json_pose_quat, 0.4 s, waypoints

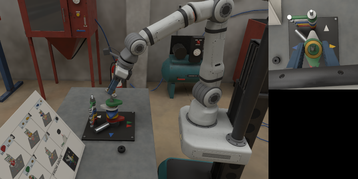R 509 185 1019, 45 6 -89, 17 -99 2, 35. Camera 314 931 1434, 11 -87 -48, -99 -13 1
{"arm": {"position": [0.509, 0.185, 1.019], "rotation": [0.013, -0.968, -0.085, -0.236], "gripper": 0.035}}

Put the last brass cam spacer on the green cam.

{"arm": {"position": [0.508, 0.187, 1.017], "rotation": [0.014, -0.968, -0.085, -0.235], "gripper": 0.030}}
